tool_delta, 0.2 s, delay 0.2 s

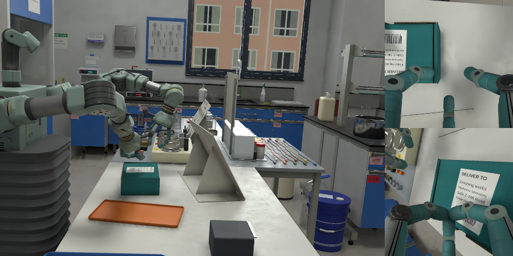R -213 406 1575, 16 70 70, -20 71 -67, 2, tips 0 -9 133, 8 4 133, -8 4 133. L -158 380 1730, -37 93 -5, -57 -18 80, 52, tips 0 34 146, 29 -17 147, -30 -17 147. Base. Camera 1389, 1 17 98, 100 -5 0

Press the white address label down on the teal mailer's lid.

R527500519469510521498t500506498i494496497m506497497 L497507498499500500501t500500500i501500500m500500500 B500500500
